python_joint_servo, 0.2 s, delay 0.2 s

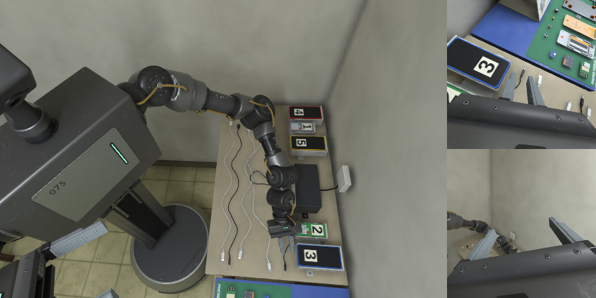R joints 100 51 -48 142 -43 -7 -71, 389 -67 746, 36 93 -7, 86 -31 41, 110. L joints 37 44 -65 86 -26 -15 56, 582 243 91, 51 -46 -73, -67 -74 -1, 23. Torso joints 913. Base. Camera 569 10 1104, -37 36 -86, 78 62 -7
right.servo_j([1.744, 0.889, -0.833, 2.481, -0.742, -0.121, -1.240])
right.gripper.move(0.110)
left.servo_j([0.647, 0.773, -1.135, 1.495, -0.457, -0.256, 0.973])
left.gripper.move(0.023)
torso.move(0.913)
base.move(0.000, 0.000, 0.000)

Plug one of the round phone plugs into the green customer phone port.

left.servo_j([0.754, 0.616, -1.217, 1.187, -0.571, -0.049, 0.793])
